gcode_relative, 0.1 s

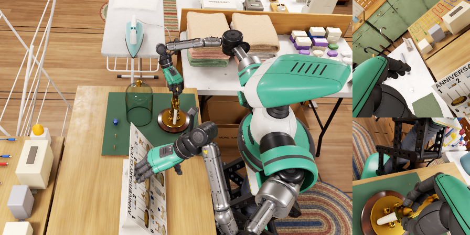R 342 -433 187, 0 0 -100, -63 78 0, 15, tips 14 31 124, 24 62 125, 6 60 125, -10 40 65, -21 39 59. L 437 240 491, 0 0 -100, -100 0 0, 96, tips 15 12 123, 21 -106 124, 4 -106 125, -13 -107 122, -28 -104 102. Base. Camera 473 801 1336, -8 -67 -73, -100 4 7

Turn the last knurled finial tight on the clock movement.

T1 G91 G1 X0.5 Y-0.2 Z-0.5 A0.1 B0.0 C-11.5 S0.0
T1 M100 (thumb) 0.2 0.9 -0.7
